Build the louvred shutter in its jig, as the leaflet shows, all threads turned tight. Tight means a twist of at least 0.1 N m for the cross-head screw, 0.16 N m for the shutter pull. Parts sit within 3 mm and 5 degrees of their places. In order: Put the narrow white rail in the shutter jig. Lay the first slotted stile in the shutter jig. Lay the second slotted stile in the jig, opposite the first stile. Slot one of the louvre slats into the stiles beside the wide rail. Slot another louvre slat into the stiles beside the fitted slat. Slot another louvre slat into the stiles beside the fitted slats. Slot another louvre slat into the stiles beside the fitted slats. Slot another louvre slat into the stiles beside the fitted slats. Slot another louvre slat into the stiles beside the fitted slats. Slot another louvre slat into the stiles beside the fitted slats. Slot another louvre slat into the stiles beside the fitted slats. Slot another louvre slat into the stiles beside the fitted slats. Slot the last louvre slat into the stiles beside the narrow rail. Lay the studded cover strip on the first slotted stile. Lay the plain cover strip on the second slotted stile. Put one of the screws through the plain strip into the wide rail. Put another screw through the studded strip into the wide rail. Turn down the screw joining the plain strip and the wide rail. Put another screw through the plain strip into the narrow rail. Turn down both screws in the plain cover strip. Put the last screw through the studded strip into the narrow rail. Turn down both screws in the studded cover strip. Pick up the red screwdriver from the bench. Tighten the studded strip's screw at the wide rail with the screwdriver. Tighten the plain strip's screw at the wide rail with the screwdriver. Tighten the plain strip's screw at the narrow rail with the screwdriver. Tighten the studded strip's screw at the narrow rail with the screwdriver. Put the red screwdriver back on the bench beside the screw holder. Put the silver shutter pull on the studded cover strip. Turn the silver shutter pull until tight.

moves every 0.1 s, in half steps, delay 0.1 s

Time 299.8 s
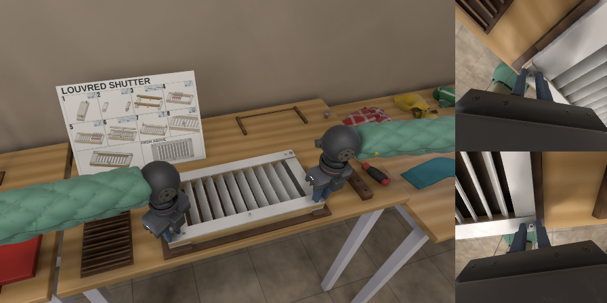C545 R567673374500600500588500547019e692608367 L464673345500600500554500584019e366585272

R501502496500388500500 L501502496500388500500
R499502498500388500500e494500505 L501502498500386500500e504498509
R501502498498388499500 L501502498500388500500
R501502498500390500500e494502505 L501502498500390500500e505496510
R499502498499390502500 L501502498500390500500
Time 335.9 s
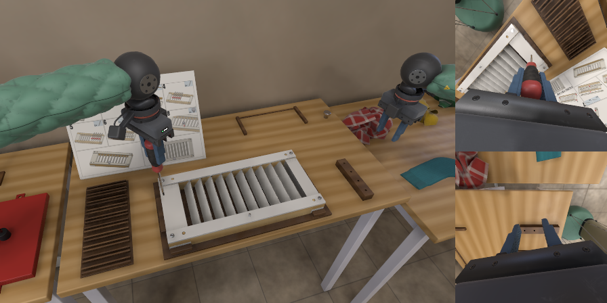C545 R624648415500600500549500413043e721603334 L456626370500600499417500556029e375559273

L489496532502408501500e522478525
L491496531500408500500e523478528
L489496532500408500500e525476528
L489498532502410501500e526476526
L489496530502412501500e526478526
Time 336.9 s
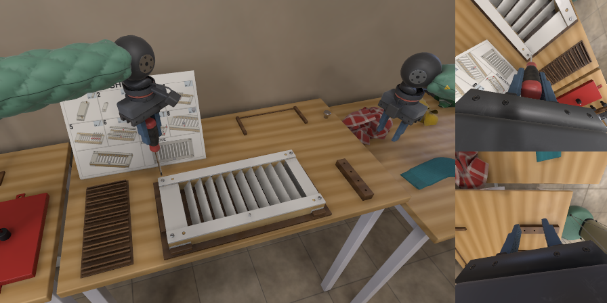C545 R624648415500600500549500413043e721603334 L451626387501600499444500417029e384550281

L496506513500460500500e514498525
L497514510500470500500e503518526
L497518503502482501500e495532524
L496520499500492500500e492534521
L497512497
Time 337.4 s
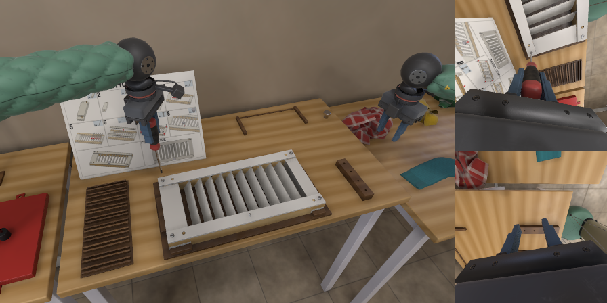C545 R624648415500600500549500413043e721603334 L451630391500600500475500403029e384552284

hold
hold
hold
L499496498500498500500
hold
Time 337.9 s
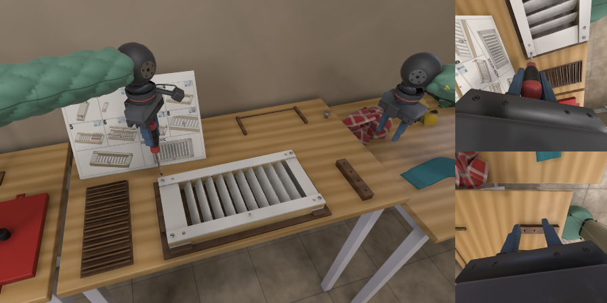C545 R624648415500600500549500413043e721603334 L450631391500600500476500403029e383554285

hold
hold
hold
L500510494
L500524494
L497526495
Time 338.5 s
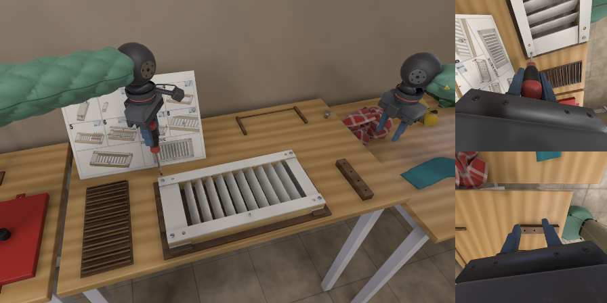C545 R624648415500600500549500413043e721603334 L450633391500600500477500403029e383555285

L497516497502502499500
L499510498
L499508496500506500500
L501506498500544500500e501516519
L501506498498584499500
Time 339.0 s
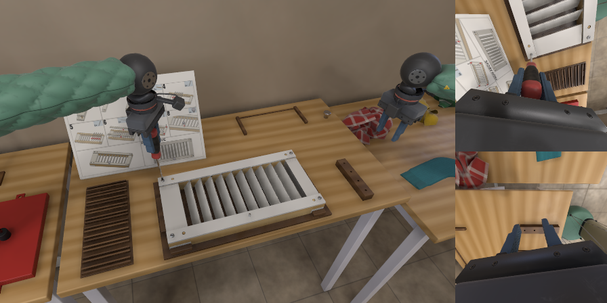C545 R624648415500600500549500413043e721603334 L450637391500600501474501403029e382557286

L499504498498602499500e494534519
L499504498499606498500
L499504498499610498500e493536517
L499504498499608498500
L501504496500610500500e497530518
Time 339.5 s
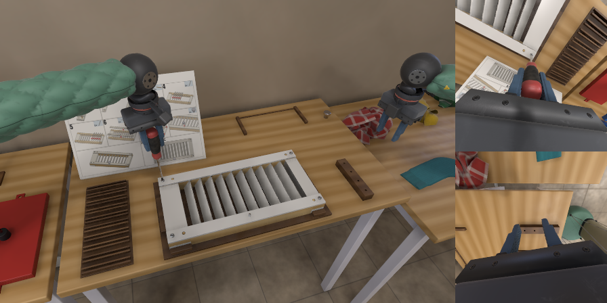C545 R624648415500600500549500413043e721603334 L450637391500600500405500468029e379565287

L501504496500610500500
L501504496498610499500e499528518
L499504496499606498500
L499504496499608498500e497528516
L499504496498610499500
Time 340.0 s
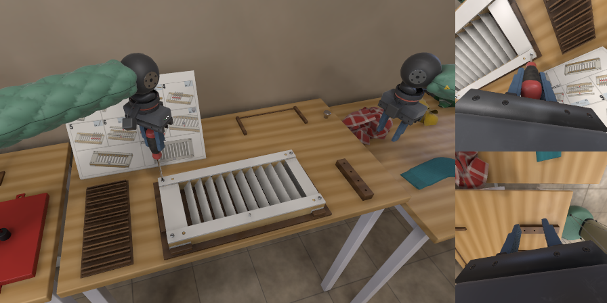C545 R624648415500600500549500413043e721603334 L451637391500600500415500553029e378570288

L501504496498612499500e499524516
L500504494498608499500
L500504494498610499500e499524512
L498504493498608499500
L497504495498608499500e499524512
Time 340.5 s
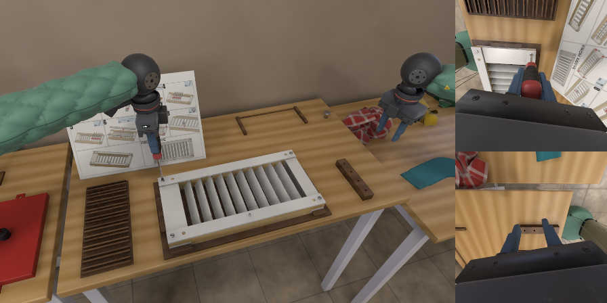C545 R624648415500600500549500413043e721603334 L451637391499600500499500600029e376575289

L497504495498610499500
L497504495498612499500e500520513
L497504495498612499500
L497504495498612499500e500522513
L497504495498604499500
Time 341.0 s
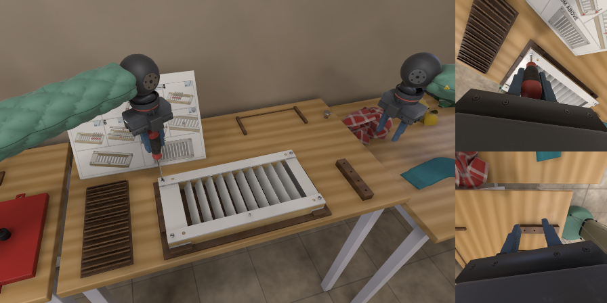C545 R624648415500600500549500413043e721603334 L451637391499600500582501557029e375579289

L497504495498566499500
L499504496500528500500
L499504496
hold
L499504498498504499500
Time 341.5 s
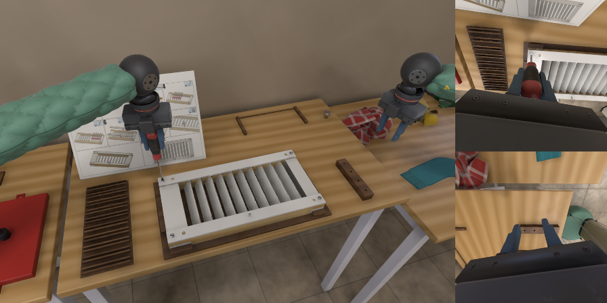C545 R624648415500600500549500413043e721603334 L451637390499600501599501512029e374582289

L499498498498500499500
L499492496498496499500
L499476496500496500500e507488506
L499460496500494500500e510482509
L509448498500486500500e514478515
